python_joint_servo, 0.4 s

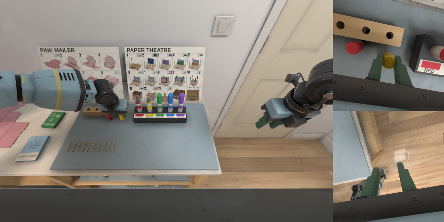R joints 95 73 -77 128 -99 88 -126, 397 -332 1017, 17 0 -99, 0 -100 0, 36. L joints 110 34 -124 88 80 -49 59, 564 227 858, 26 -1 -97, -3 -100 1, 23. Torso joints 479. Base. Head 0 50. Camera 139 0 1396, 64 0 -77, 0 -100 0
right.servo_j([1.661, 1.280, -1.342, 2.229, -1.729, 1.537, -2.201])
right.gripper.move(0.036)
left.servo_j([1.916, 0.591, -2.165, 1.532, 1.393, -0.857, 1.031])
left.gripper.move(0.023)
torso.move(0.479)
base.move(0.000, 0.000, 0.000)
head.move(0.000, 0.875)

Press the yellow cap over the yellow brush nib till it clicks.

right.servo_j([1.659, 1.280, -1.344, 2.227, -1.730, 1.535, -2.203])
left.servo_j([2.054, 0.618, -2.104, 1.591, 1.549, -0.968, 0.797])
left.gripper.move(0.000)
